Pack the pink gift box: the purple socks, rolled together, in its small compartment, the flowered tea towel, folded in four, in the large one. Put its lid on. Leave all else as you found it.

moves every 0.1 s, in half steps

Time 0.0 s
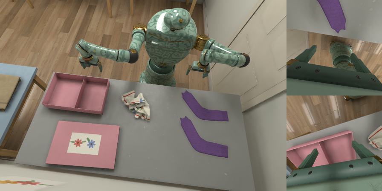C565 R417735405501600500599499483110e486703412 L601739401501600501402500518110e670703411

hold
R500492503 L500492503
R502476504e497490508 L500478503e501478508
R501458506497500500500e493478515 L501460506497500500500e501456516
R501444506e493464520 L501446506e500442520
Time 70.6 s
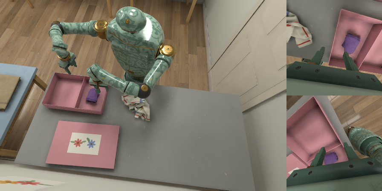C565 R381738406499600500542501591059e356705470 L436743370500600500401500512060e504703349

B498500523
B497500540
B496500554
B495500563
B494500566
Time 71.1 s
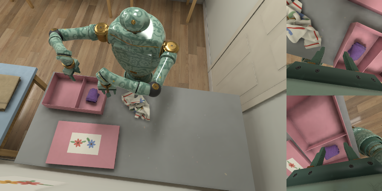C565 R392738390500600500528500596059e357705449 L452744363500600500400500497060e522703353

B495500562
B496500551
B497500536
B498500518
hold
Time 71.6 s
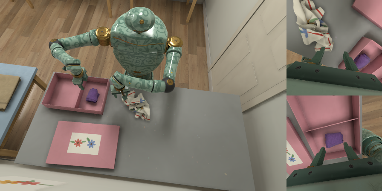C565 R406738376499600500512500599059e362705429 L470744359500600500402500482060e541703360

hold
hold
hold
hold
hold
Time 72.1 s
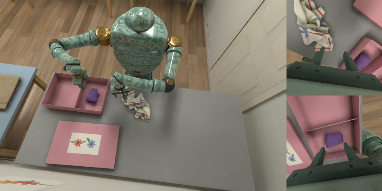C565 R406738376500600499512501599059e362705429 L469744359500600500402500482060e540703360

L509508512500536500500
L517518521500572500497
L521522526500586500500e512552501
L521522526500586500500e509554504
L521522526498588499500e509546504
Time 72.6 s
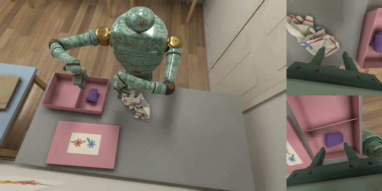C565 R406738376500600499512501599059e362705429 L473748365499600500410499544057e543712360

L519522525498588499500e513532503
L519522525500588500500e516520499
L521522526501588498497e517518501
L521520526500588497500e516518502
L521520526498588499500e514524505
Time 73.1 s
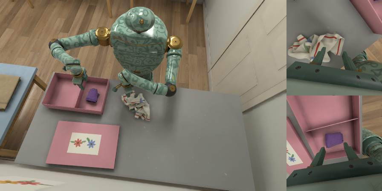C565 R406738376500600499512501599059e362705429 L478754371500600500470500595054e547719361

L521522526500588500500e515524504
L521522526500588500500e515524504
L519522525500588500500e515518504
L519520525500586500497e514518505
L521520526498586499500e514518505
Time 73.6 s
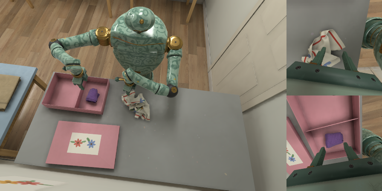C565 R406738376500600499512501599059e362705429 L484760377499600500547500588051e551725362

L521522526498588499496e514520505
L521522526500588500500e516518505
L517520523500582500500e512520507
L511512516500554500500
L505504506
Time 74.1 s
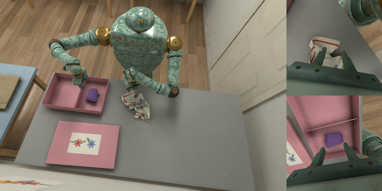C565 R406738376500600499512501599059e362705429 L488764383499600500590501543050e555730364

hold
hold
L496534505
L493568510500500497500
L496570509
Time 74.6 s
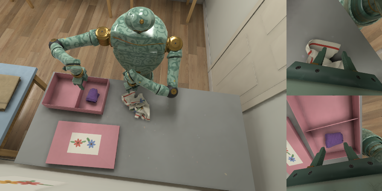C565 R406738376500600500512501599059e362705429 L487773384501600500590499543050e554736366

L498552506500502500500e505538519
L500534503
L500522500499500502500
L500510500
hold
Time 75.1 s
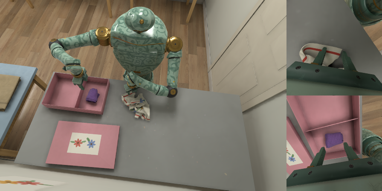C565 R406738376500600499512501599059e362705429 L487780384500600500591500542050e555742370

hold
L498502499500500500495
L496504499500500500484
L494504498
L492504497501500498490
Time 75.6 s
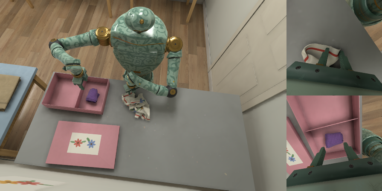C565 R406738376500600499512501599059e362705429 L486780384499600500591501542023e555743370

L488504496
L486504495501500498490
L486504495500500500490
L489504494500500500493
L489504494500500500493
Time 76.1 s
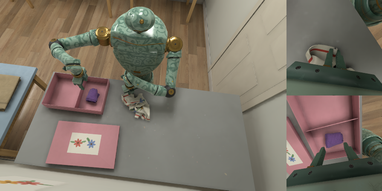C565 R406738376500600499512501599059e362705429 L483780382500600500591500542011e552742370

L491504496500500500494
L494502498500500500494
L497502500500500500495
hold
hold
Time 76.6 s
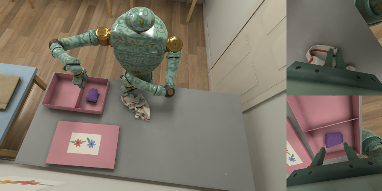C565 R406738376500600499512501599059e362705429 L481780382499600500591500542010e551742370

hold
hold
R500496500 L500500500
R502490501e500488503 L500494500e500474493
R500480503e501476506 L500482500498500499500e503448490
R500470503e502466507 L499470502e503434492
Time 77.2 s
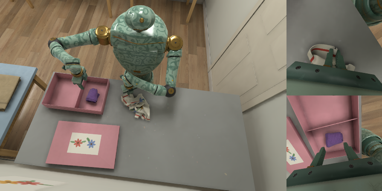C565 R406735376500600499512501599059e362702430 L481777381500600499591500542010e551737368

R500462503e504458508 L500462503e505430496
R502454501e505452506 L500454500e507424498
R502446501e505448506 L500446500e506418499
R500444503e505446506 L500442503e504416501
R500450503e504450508 L500448503e504428505
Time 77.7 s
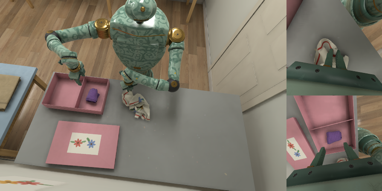C565 R406722377500600499512501599059e364689431 L481764382500600499591500542010e552717368

R502452501e505452506 L500452500e505436506
R500458500e505456506 L500458500e504444508
R500456500497500500500e505456506 L500456500e504442508
R500456500e505454506 L502456501499500502500e504442508
R502456501e504454505 L500456500e504444508
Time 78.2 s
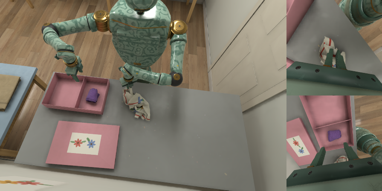C565 R406711376500600498512502599059e365677432 L481753382500600499591500542010e553701370

R502460501e505456504 L500460500e503448510
R500458500e505454504 L500456500e501446508
R500458500e505454504 L500456500e501446508
R502456501500500500500e505454504 L502456501e501446508
R502456501e505454504 L502458501e501446508
